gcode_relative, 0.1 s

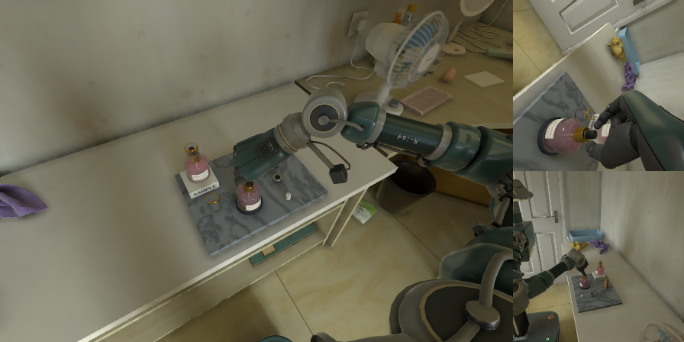R 434 -140 118, 41 11 -91, -16 99 5, 10, tips 15 29 124, 15 64 126, 7 44 65, -10 42 58, -22 41 52. Camera 123 -34 542, 59 -24 -77, -38 -92 0

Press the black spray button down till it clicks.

G91 G1 X0.0 Y0.0 Z0.0 A0.0 B0.0 C0.0 S11.6
M100 (middle) 0.0 0.0 -1.3
M100 (ring) 0.1 1.0 -0.8
